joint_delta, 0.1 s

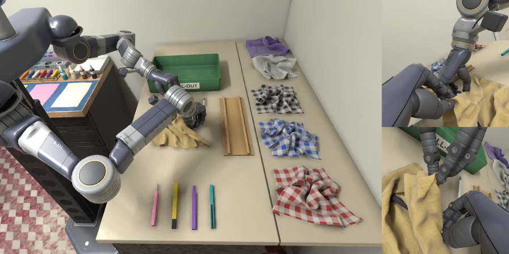R joints 23 78 -80 75 92 -63 -27, 533 16 19, 0 0 -100, 26 97 0, 0, tips 15 42 123, 21 56 124, 4 57 125, -13 52 122, -28 54 109. L joints 60 72 -92 126 30 -47 64, 473 66 92, 34 -39 -86, -85 27 -46, 0, tips 17 -40 125, 23 -53 127, 8 -50 126, -12 -47 122, -27 -49 109. Torso joints 561. Base. Camera 602 -637 641, -7 71 -70, 100 4 -7

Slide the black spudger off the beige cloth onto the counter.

R499498498499499501499500t500502500i500498499m500497499r500500500l500499500 L500500500500500501500501t504460477i496526487m497511494r500499499l500500500 B500500500
